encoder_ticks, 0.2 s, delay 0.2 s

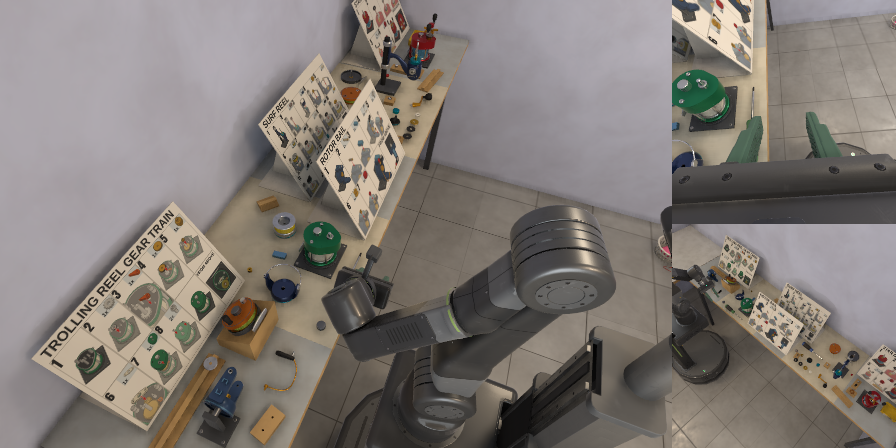R joints -13 0 136 -51 69 -46, 267 -158 997, 0 -74 -67, -100 0 -1, 48. Torso joints 394. Base. Camera 144 358 1822, 24 -59 -77, -92 -39 0
1894,2049,3590,1472,2833,1520,48,394,0,0,2048

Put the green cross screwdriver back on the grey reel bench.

done
